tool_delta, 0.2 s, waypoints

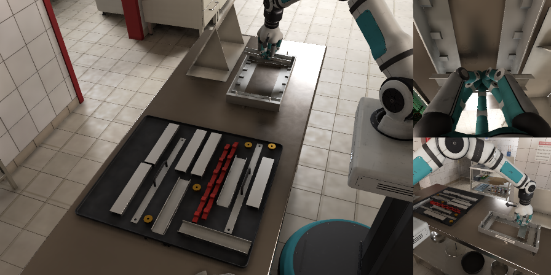R 229 842 1387, -3 99 11, -28 -11 95, 5, tips 0 -11 146, 11 -4 145, 4 7 147, -7 9 148, -8 -2 147. Base. Camera 933, -3 69 72, 100 4 0

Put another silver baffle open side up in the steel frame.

R499499510499499500495t498511493i486510489m495487492r511484488l512501493 B500500500
